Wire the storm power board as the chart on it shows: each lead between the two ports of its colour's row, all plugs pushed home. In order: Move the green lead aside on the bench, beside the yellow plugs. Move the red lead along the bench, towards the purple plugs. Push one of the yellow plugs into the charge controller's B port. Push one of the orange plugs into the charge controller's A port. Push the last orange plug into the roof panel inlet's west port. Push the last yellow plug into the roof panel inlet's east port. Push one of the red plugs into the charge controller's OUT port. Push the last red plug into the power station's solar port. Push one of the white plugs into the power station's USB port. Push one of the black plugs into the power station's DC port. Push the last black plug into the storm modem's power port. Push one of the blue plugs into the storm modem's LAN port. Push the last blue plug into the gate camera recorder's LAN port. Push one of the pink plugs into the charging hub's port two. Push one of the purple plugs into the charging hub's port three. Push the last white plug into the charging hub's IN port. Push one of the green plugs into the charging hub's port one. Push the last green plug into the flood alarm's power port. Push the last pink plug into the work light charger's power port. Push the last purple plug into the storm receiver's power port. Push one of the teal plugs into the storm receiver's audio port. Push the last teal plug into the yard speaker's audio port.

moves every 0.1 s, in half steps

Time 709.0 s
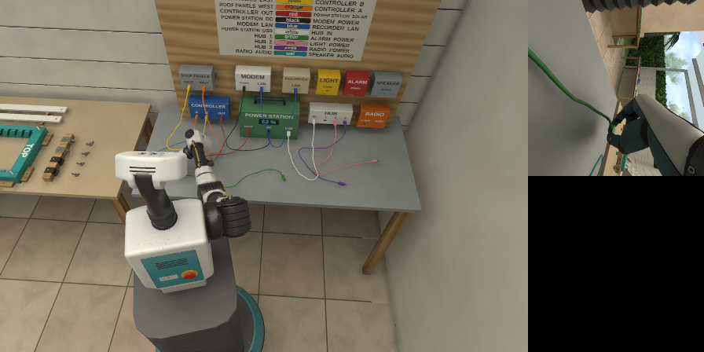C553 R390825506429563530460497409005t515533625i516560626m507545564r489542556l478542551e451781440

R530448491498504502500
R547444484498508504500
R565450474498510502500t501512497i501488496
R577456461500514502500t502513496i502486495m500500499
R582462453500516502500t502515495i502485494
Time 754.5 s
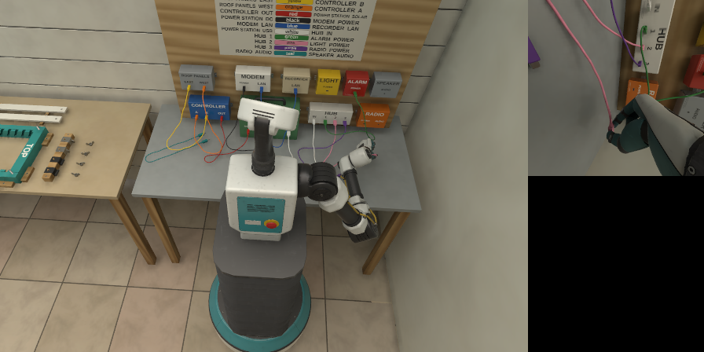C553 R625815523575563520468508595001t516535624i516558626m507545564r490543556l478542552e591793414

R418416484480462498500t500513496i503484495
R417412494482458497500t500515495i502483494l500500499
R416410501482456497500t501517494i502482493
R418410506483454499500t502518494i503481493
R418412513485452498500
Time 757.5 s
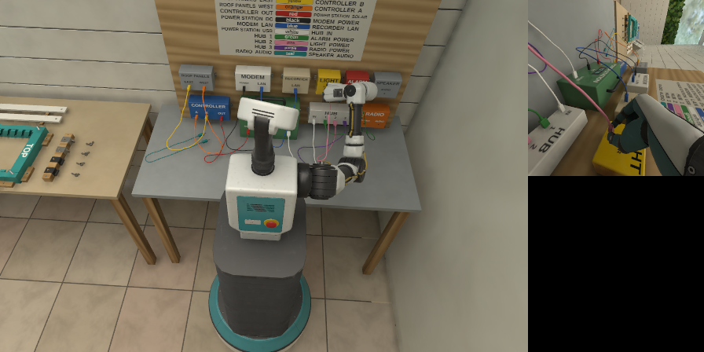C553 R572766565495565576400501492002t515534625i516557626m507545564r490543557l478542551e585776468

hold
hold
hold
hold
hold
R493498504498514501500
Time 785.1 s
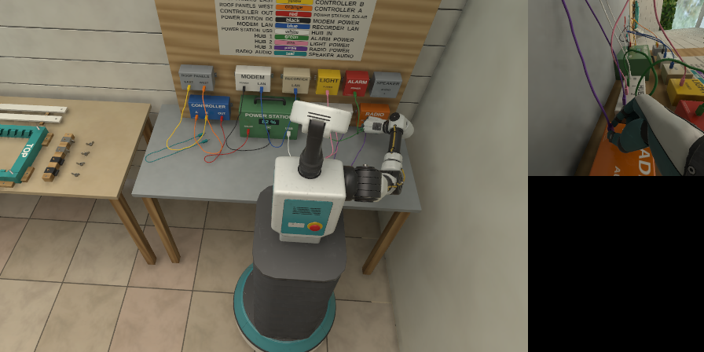C553 R625814565497567574400493502001t516536624i517559626m507545562r490543556l478541550e621781458

Rm500500501r500500501l500500501
R497496497m500500502
Rr500499502l501500502
hold
hold
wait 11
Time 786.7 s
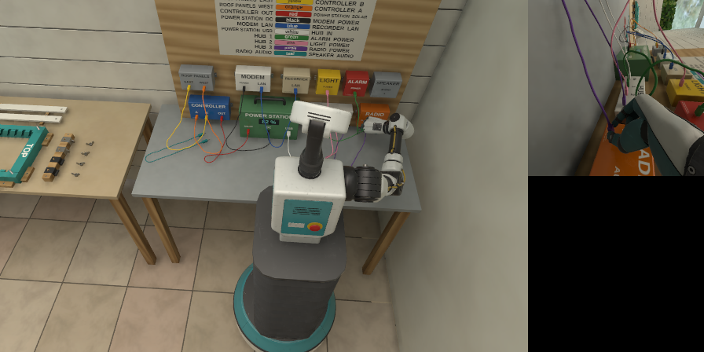C553 R625814564497567574400493502001t516535624i516559626m507545564r490542558l479541553e622781457

R497494499499496490500t500508498i501492497
R496494499498490480500
R494492502r499500499l500500499
R497494503498496492500i501492498
R499496504499500498500
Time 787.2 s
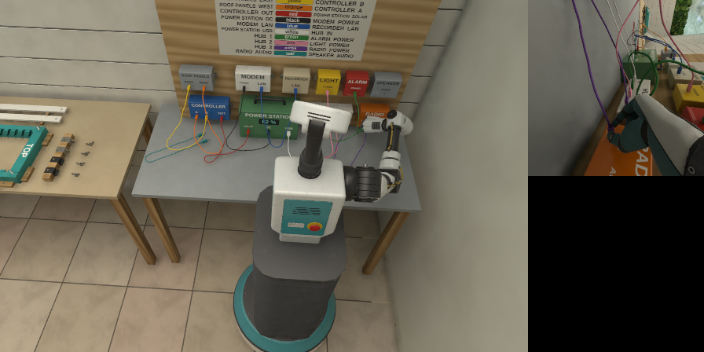C553 R625814565500568573400502497001t515535624i516559626m507545564r490542557l478541552e620781459

R499496504
R499498503
R497494505
R498496507500498500500
R499494509500496500500
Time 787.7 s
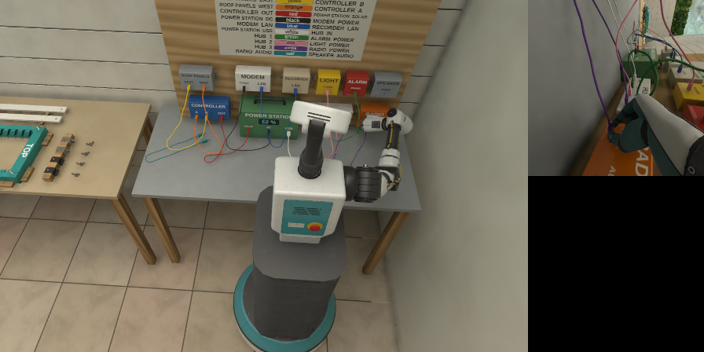C553 R625814567499568573400502497001t515536624i516559626m507545564r489542557l478541552e619780462

R500496508500496500500
R499496509499496498500t501510497i502489496m500500499r500501499
R499496509t500511497i502488496
R498496507t500513495i502486495
R497496505500500500500t500515495i502485495
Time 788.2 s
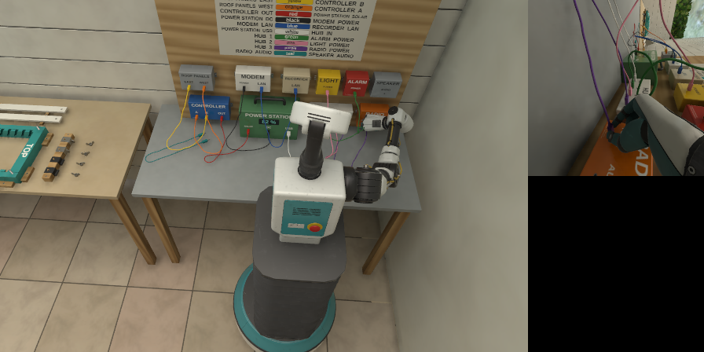C553 R626814567498569572400502494001t517536624i516558625m507545563r490543556l478541551e618778465

Rt500517494i503484494
Rt500517494i503483494
hold
Rl500500499
R499498509
R499498511
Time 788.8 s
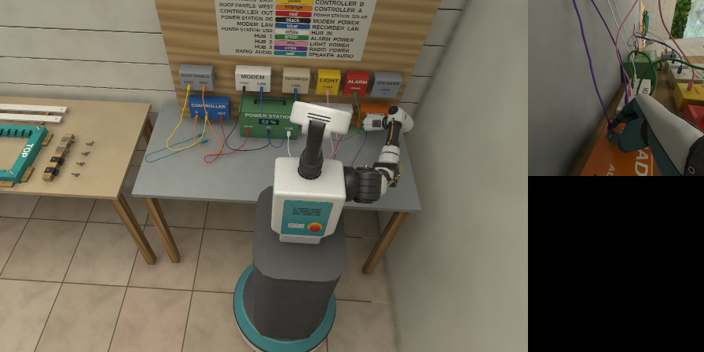C553 R626814568497569572400502494000t517536624i516558626m507545563r490543556l478541551e618777465

R497496511
R497498511
hold
hold
hold
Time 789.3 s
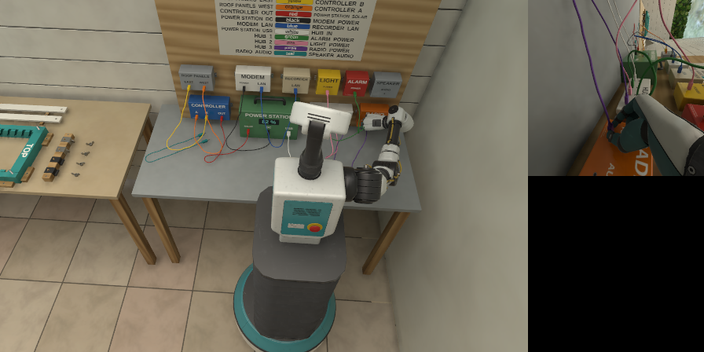C553 R626814568497569572400502494000t517536624i516558626m507545563r490543556l478541551e618776466

R497500509500498500500t501525489i504475488l501500501
R495504510500496500500t502531486i506470485
Ri505469484
R497500509
Rt502531485
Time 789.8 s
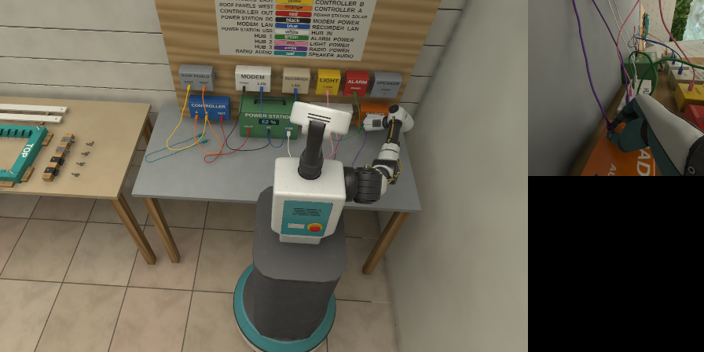C553 R626814568496570572400502492000t517536624i517558625m507545563r490543556l478541551e618775467

R499496509
R499494509
R497492509
R497492509
R495494510
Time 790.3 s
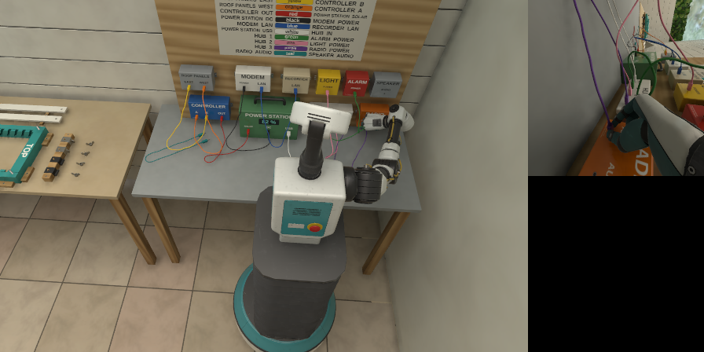C553 R626814568496570572400502492000t518537624i517558625m507545563r490543556l478541551e618775467

hold
hold
R495500510502498499500
R495502510
hold
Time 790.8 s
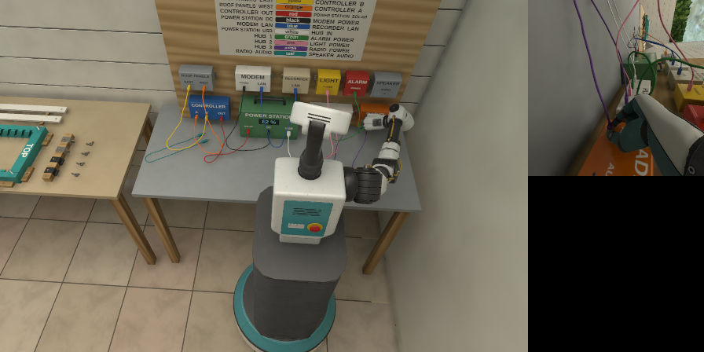C553 R626814568495570572400502491000t518537624i517558625m507545563r490543556l478541551e618775468

hold
R497498509
hold
hold
R495500512501502502500
